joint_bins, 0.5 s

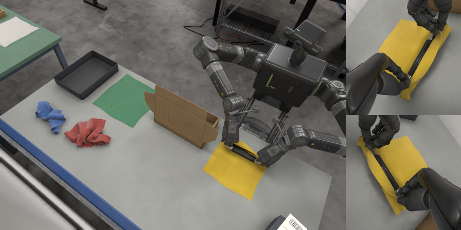R joints -48 146 59 104 102 -48 37, 514 -82 896, -20 0 -98, 85 50 -17, 0, tips 14 39 125, 22 50 126, 3 50 126, -13 47 122, -28 49 109. L joints 102 37 -82 103 82 -74 39, 516 74 893, -21 0 -98, -84 50 18, 0, tips 13 -40 125, 21 -45 124, 8 -51 127, -13 -47 122, -28 -49 110. Torso joints 174. Base. Camera 1171 -32 1883, -51 -31 -80, -55 83 3

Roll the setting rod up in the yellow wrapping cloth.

117 129 137 117 121 121 127 0 128 128 128 128 128 128 128 128 128 128 128 128 128 128 128 127 121 129 106 139 124 112 0 128 128 128 128 128 128 128 128 128 128 128 128 128 128 128 128 128 128 128
